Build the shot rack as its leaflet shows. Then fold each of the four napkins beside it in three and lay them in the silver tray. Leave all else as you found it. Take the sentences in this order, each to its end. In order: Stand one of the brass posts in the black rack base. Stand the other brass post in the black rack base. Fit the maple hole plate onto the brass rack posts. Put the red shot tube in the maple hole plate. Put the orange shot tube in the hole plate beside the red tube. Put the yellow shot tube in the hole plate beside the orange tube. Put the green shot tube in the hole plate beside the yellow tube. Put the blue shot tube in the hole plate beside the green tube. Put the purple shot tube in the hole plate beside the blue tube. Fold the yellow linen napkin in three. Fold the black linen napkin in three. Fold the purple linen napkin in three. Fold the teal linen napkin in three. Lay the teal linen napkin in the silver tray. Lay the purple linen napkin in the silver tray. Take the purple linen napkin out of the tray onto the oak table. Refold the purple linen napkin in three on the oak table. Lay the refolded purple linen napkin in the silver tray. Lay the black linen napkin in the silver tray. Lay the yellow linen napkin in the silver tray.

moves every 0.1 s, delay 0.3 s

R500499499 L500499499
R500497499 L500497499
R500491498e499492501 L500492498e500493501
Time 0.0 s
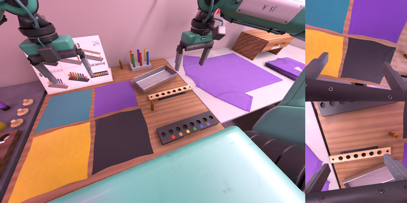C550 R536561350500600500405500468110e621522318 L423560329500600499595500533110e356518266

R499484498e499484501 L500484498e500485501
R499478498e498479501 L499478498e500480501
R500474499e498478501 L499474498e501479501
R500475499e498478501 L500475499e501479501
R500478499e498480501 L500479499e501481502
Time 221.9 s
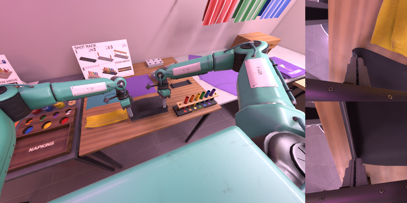C550 R516638354510590458475543587002e591550347 L463638336522590462475543587002e380561300

R497509507494500498500 L497509507494500499500
R498507504496500498500 L498507504496500499500
R499505502497500499500 L498505501497500499500
L499502499
hold
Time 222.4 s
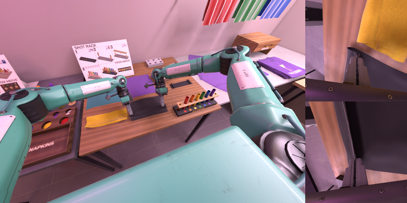C550 R514643360513583446477555580002e582556351 L461643342525583450477556580002e387569302

hold
L499499499
R500499499501500500540 L499499499501500500540
R499498499503500501540 L499498499503500501540e499494500
R499496499506500502540 L500496499506500502536
R500494498509500502520 L500494499510500503500
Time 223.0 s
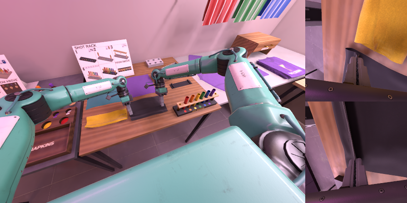C550 R514644360514582445477557579002e580557351 L461644342526582448477557579002e388570303

R500494498511500503500 L500494498512500503500
R499494498512500504500 L499494498512500503500
R499494499510500503500e510489496 L499494499510500503500
R500495499507500502500 L500495499507500502500
R499497499505500501500 L500497500504500501500
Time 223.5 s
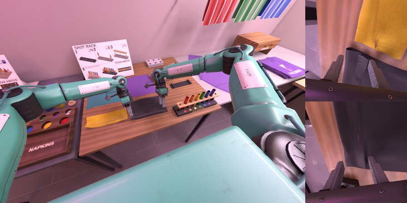C550 R514642360511589455475546585050e585554350 L461643342523589460475545586050e385565302

hold
hold
hold
R500499499503500501500 L500500498503500501500
R500499499506500502500 L500500499506500502500
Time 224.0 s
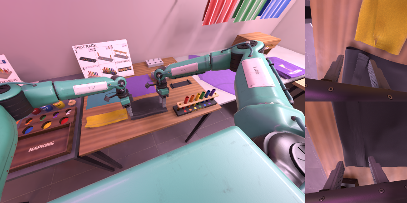C550 R514641360508594467474534590050e589550348 L461641343520593470474534590050e382560301

R501500499509500503500 L499500499510500503500
R501501498513500504500 L499500500513500504500
R500501498515500505500 L500500500515500505500
R500500499516501505500 L500500500516500505500
R500500499516501505500 L499500500516500505500e499485499
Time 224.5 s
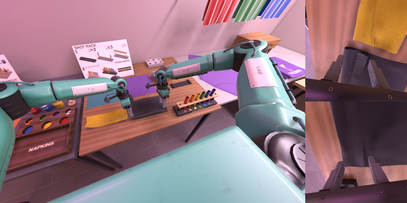C550 R514641361505597475473526593050e592549347 L461641343517596478473526593050e381558300

R500500499516500505500 L499501500516500505500
R500501499516500505500 L500501501516500505500
R500502499515500505500 L500503500516500505500
R499505499514500504500e505504498 L500505500514500504500
R499508500512500503500e502504500 L499508500512500503500
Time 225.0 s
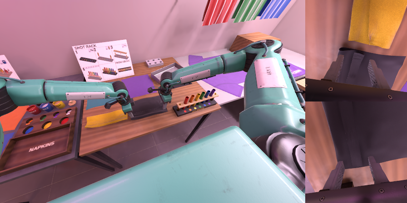C550 R514642361497600504473495596050e599548343 L461643344508599507472495596050e380551299

R499508500509500503500 L499508500509500502500
R499506499505500502500 L499506500505500501500e505501503
L500502499e503498502
Le502500501
hold
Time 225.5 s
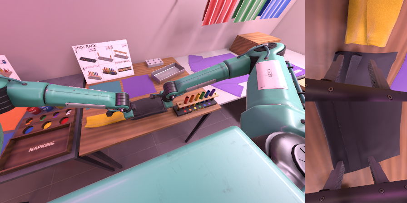C550 R514645361490596528474471592050e602550342 L461646344502595531473471592050e381550300

hold
L499500499
hold
R500500500 L499500500
R499500503 L498500503
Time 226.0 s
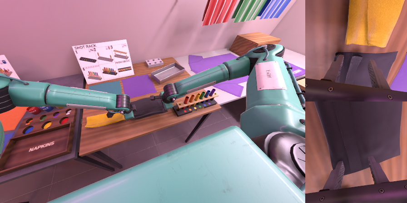C550 R514646361489595529474469591050e602551342 L461647344502595533473469591050e382549301

R497499506 L497500506
R496498508 L497498508
R496496509 L496496509
R496493510 L496493510
R496493510499500499500 L496493510499500500500
R496495510497500499500 L496495510497500499500
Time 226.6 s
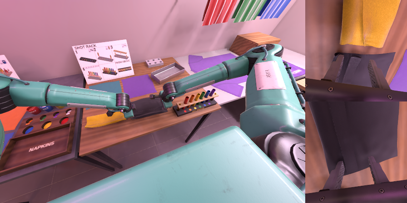C550 R513646364490595529474469591050e601551342 L460647347502595532473469591050e382550301

R496498510495500498500 L496498510495500499500
R496500510494500498500 L496500510494500498500
R496502510493500498500 L496502510493500498500
R496503510493500498500e485498507 L496503509493500498500
R496503509493500498500 L497504509493500498500
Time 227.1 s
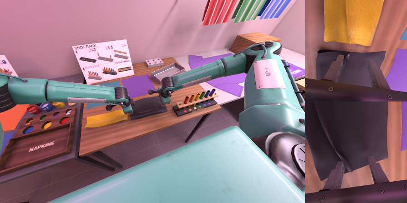C550 R512644370491597525473474593050e599549344 L458645353502596528473474593050e382549301

R497502508494500498500 L496503509494500497500
R497502506495500498500 L497503507495500498500
R497501505497500499500 L498501504497500499500
R499500502498500499500 L499500502498500499500
hold
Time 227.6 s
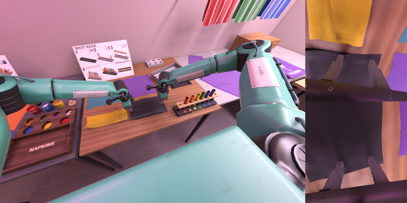C550 R510647376495599512473487595050e593549346 L457647359507599515472487595050e383553301

R499499499
hold
R500499499500500500482 L500499498500500500474
R500498499 L499498499
R499496500 L499496500
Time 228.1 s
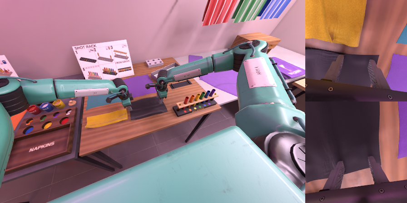C550 R509647377496600508473491596050e591550347 L457648360508599511472491596050e384555302

R498494502499500500500 L498494502499500500500
R498493504497500499500 L498493504497500499500
R498494505497500499500 L498494506497500499500
R498496507497500499500 L497496508497500499500
R499498509497500499500 L497498509497500499500
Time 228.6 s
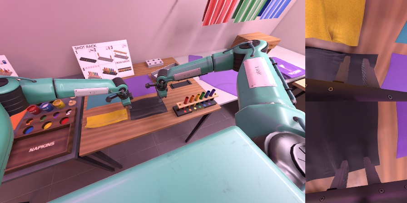C550 R509646378496600507473492596032e591549347 L456647361508599510472492596024e384554302

R498500509497500499500 L497500509497500499500
R498503508498500499500 L497503508498500499500
R499506506499500499500 L497506506
R499508503 L498508504499500500500
R499509500 L499509501
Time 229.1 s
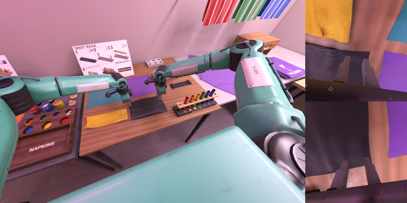C550 R509645382498600501473499596032e588550349 L455645366510599504472499596024e386556303

R500508499500500500500 L500508499
R500505499 L499505499
R499502499 L499503499
hold
hold
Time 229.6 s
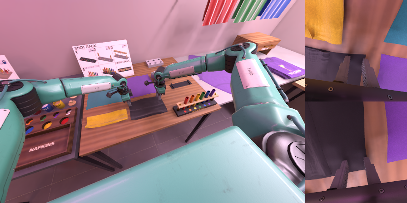C550 R508649384498600499473500596032e585553349 L455650368510599502472501596024e388560304

R500502499500500500496 L499501499500500500496
hold
R500502498499500500496 L499501499500500500496
R500502498499500500496
L500501499500500500496
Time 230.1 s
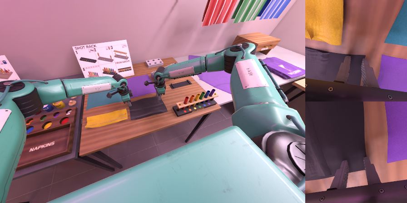C550 R508650385498600500473500596030e585553350 L455650369510599502472500596020e388560304

R500502498500500500496
L499501499500500500496
R500502498500500500496
L499501498500500500497
R500502499499500500496
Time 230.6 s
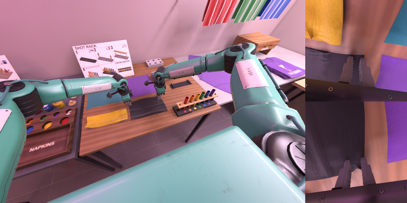C550 R508650385498600500473500596020e585553350 L455650369510599502472501596013e389560304

L499501499500500500497
R500502498500500500497
hold
R500502499500500500497
hold
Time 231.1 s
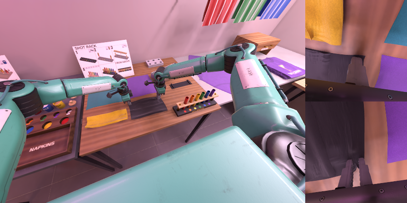C550 R508650385498600499473500596012e585553350 L455650369510599502472500596000e389560304

R500502499500500500497
hold
hold
R501502498500500499505
hold
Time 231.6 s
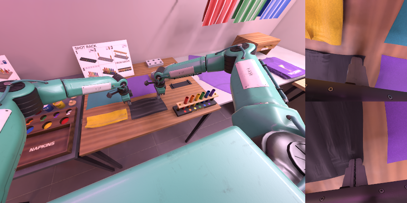C550 R508650385498600499473500596001e585553350 L455650369510599502472501596000e389560305

R500502499
hold
hold
hold
hold
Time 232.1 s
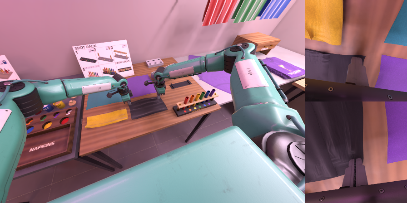C550 R508650385499600500472500596002e585553350 L455650369510599502472501596000e389560304

L500497499
L500494499
L500494499
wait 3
L502498497500500501536
L503496494
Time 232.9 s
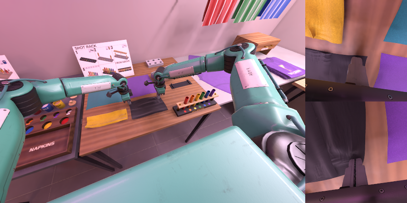C550 R508650385499600499472500596002e585553350 L455649368510599502472501596000e388560304

L503497495500500501500
hold
hold
hold
hold
hold
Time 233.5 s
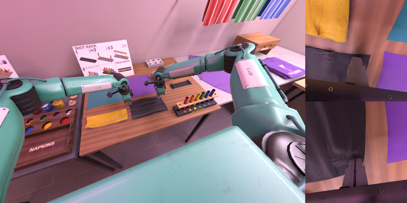C550 R508650385499600499472500596002e585553350 L456648367508600502472500596000e389558305

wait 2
L501501500
L503502500
L504503500
L503504500
L501504499
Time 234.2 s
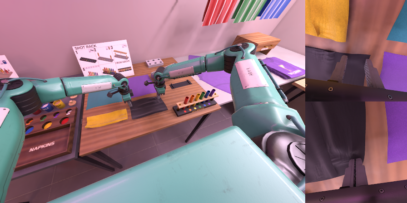C550 R508650385499600499472500596002e585553350 L456648367508600502472500596036e389559305

L499504499
hold
hold
L499501499500500500496
hold
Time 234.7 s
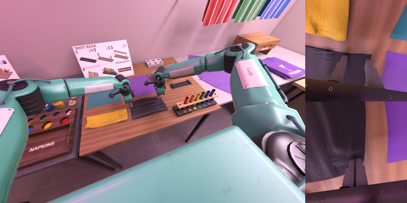C550 R508650385499600499472500596002e585553350 L457650367508600502472500596036e390560305

L499501499500500500496
hold
L500501499500500500496
hold
L499501499500500500496
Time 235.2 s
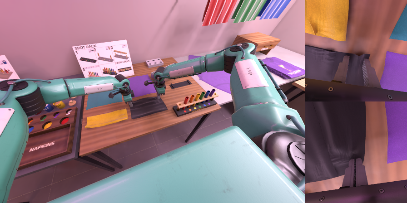C550 R508650385499600500472500596002e585553350 L457650368508600502472500596028e390560305

hold
L499501499500500500496
hold
L499501499500500500496
hold
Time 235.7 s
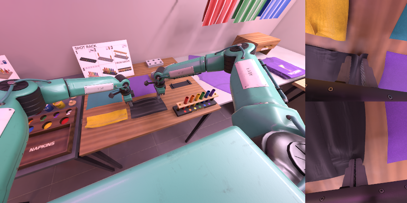C550 R508650385499600500472500596002e585553350 L457650368508600502472501596020e390560305

L500501499500500500497
hold
L499501499500500500497
hold
L499501499500500500497
